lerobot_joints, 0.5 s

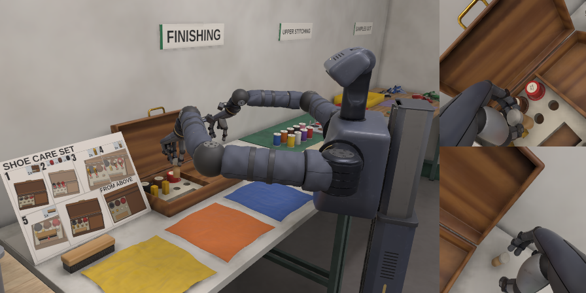R joints 98 67 -93 96 -117 72 -123, 597 -417 139, -1 0 -100, 91 -41 -1, 46, tips 15 16 124, 24 78 126, 6 77 125, -10 40 66, -22 39 60. L joints 91 14 -84 75 70 -65 33, 640 -44 148, 0 1 -100, -85 52 1, 20, tips 15 -27 124, 24 -63 126, 6 -63 125, -10 -43 56, -22 -42 51. Torso joints 598. Base. Camera 85 1201 680, 28 -90 -33, -95 -31 3
{"right_j1.pos": 97.5, "right_j2.pos": 66.9, "right_j3.pos": -93.4, "right_j4.pos": 96.0, "right_j5.pos": -116.9, "right_j6.pos": 71.8, "right_j7.pos": -123.0, "right_grip.pos": 48, "right_thumb_x.pos": 14.8, "right_thumb_y.pos": 16.1, "right_thumb_z.pos": 124.4, "right_index_x.pos": 23.7, "right_index_y.pos": 77.7, "right_index_z.pos": 125.7, "right_middle_x.pos": 6.3, "right_middle_y.pos": 77.4, "right_middle_z.pos": 125.2, "right_ring_x.pos": -9.8, "right_ring_y.pos": 40.3, "right_ring_z.pos": 65.9, "right_little_x.pos": -21.5, "right_little_y.pos": 39.3, "right_little_z.pos": 59.7, "left_j1.pos": 91.4, "left_j2.pos": 13.8, "left_j3.pos": -83.9, "left_j4.pos": 75.2, "left_j5.pos": 70.5, "left_j6.pos": -65.0, "left_j7.pos": 33.1, "left_grip.pos": 21, "left_thumb_x.pos": 15.1, "left_thumb_y.pos": -27.4, "left_thumb_z.pos": 124.3, "left_index_x.pos": 23.8, "left_index_y.pos": -62.7, "left_index_z.pos": 125.6, "left_middle_x.pos": 6.2, "left_middle_y.pos": -62.9, "left_middle_z.pos": 125.1, "left_ring_x.pos": -10.0, "left_ring_y.pos": -43.2, "left_ring_z.pos": 56.1, "left_little_x.pos": -21.8, "left_little_y.pos": -41.7, "left_little_z.pos": 51.1, "t1.pos": 598.0, "forward.pos": 0.0, "left.pos": 0.0, "turn_left.pos": 0.0}

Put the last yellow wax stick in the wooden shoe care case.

{"right_j1.pos": 92.4, "right_j2.pos": 64.7, "right_j3.pos": -94.3, "right_j4.pos": 86.7, "right_j5.pos": -117.8, "right_j6.pos": 63.7, "right_j7.pos": -126.6, "right_grip.pos": 48, "right_thumb_x.pos": 14.9, "right_thumb_y.pos": 15.9, "right_thumb_z.pos": 124.4, "right_index_x.pos": 23.7, "right_index_y.pos": 77.7, "right_index_z.pos": 125.7, "right_middle_x.pos": 6.2, "right_middle_y.pos": 77.3, "right_middle_z.pos": 125.2, "right_ring_x.pos": -9.9, "right_ring_y.pos": 40.3, "right_ring_z.pos": 66.1, "right_little_x.pos": -21.4, "right_little_y.pos": 39.0, "right_little_z.pos": 59.3, "left_j1.pos": 87.4, "left_j2.pos": 10.9, "left_j3.pos": -87.3, "left_j4.pos": 72.1, "left_j5.pos": 67.0, "left_j6.pos": -59.4, "left_j7.pos": 34.1, "left_grip.pos": 5, "left_thumb_x.pos": 16.5, "left_thumb_y.pos": -39.4, "left_thumb_z.pos": 121.3, "left_index_x.pos": 22.3, "left_index_y.pos": -54.9, "left_index_z.pos": 123.4, "left_middle_x.pos": 6.6, "left_middle_y.pos": -58.5, "left_middle_z.pos": 123.1, "left_ring_x.pos": -10.1, "left_ring_y.pos": -43.4, "left_ring_z.pos": 56.0, "left_little_x.pos": -21.4, "left_little_y.pos": -41.7, "left_little_z.pos": 51.1, "t1.pos": 598.8, "forward.pos": -0.2, "left.pos": 0.0, "turn_left.pos": 0.0}
